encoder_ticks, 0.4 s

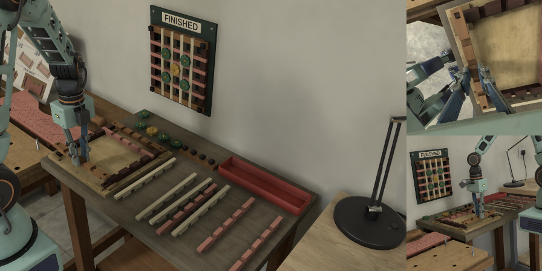R joints 2 14 32 129 -12 40 -51, 342 162 59, -1 -1 -100, 100 -1 -1, 19. Torso joints 321. Base. Camera -151 -636 725, 67 50 -55, 62 -78 5
2067,2205,2412,3519,1914,2503,1468,19,321,0,0,2048

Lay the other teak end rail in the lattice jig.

2069,2204,2412,3528,1914,2490,1468,11,321,0,0,2048
